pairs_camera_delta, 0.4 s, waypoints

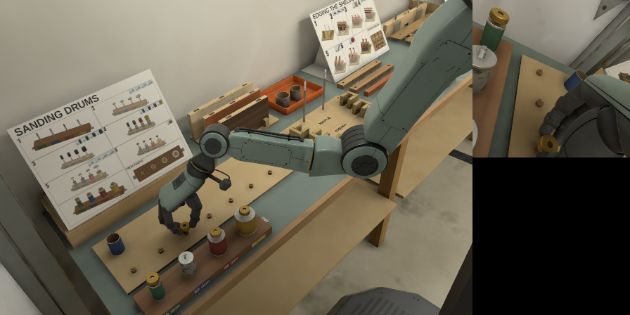R -138 181 1020, 9 77 63, -95 27 -18, 19, tips 20 37 149, 31 75 151, 8 75 150, -13 51 67. Base. Camera 815, -9 -77 -63

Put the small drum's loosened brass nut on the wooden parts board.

position x=-1 y=+1 z=+1 grip=-15 thumb thumb_x=+1 thumb_y=+14 thumb_z=-3 index index_x=-2 index_y=-9 index_z=-3 middle middle_x=+0 middle_y=-7 middle_z=-3 ring ring_x=+0 ring_y=+0 ring_z=+0 | base forward=+0 left=+0 turn_left=+0.0
